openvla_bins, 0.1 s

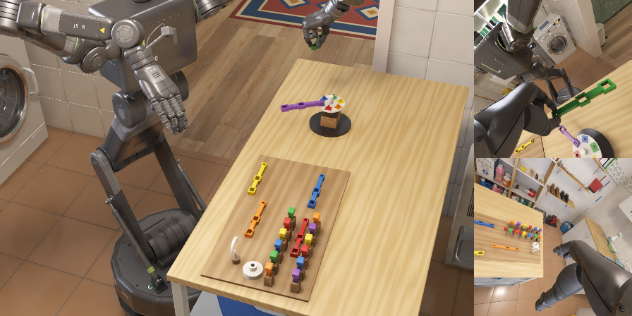R -171 -105 1681, 3 77 63, 68 45 -58, 96, tips 15 -12 123, 21 106 124, 4 106 125, -13 107 122, -28 104 102. L 245 -359 2132, 3 77 63, 93 20 -29, 3, tips 15 -34 124, 16 -60 125, 6 -45 63, -10 -43 56, -22 -41 51. Base. Camera 1352, -3 -78 -63

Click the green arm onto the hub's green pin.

128 128 128 128 128 128 255 128 128 128 128 128 128 128 128 128 128 128 128 128 128 128 138 140 133 128 128 128 0 128 128 128 128 128 128 128 128 128 128 128 128 128 128 128 128 128 128
